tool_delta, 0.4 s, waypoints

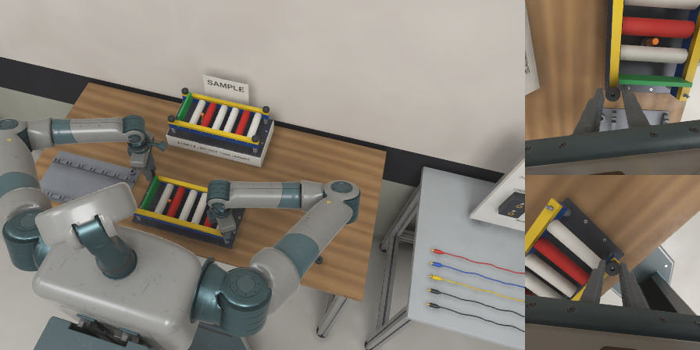R -109 1340 588, 0 100 0, 35 0 -94, 27. L -386 1341 817, 0 100 -1, -7 -1 -100, 34. Base. Camera 2235, 1 86 52, 100 -1 0

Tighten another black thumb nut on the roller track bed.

R500500500500500616474 L500500501500500551466 B500500500
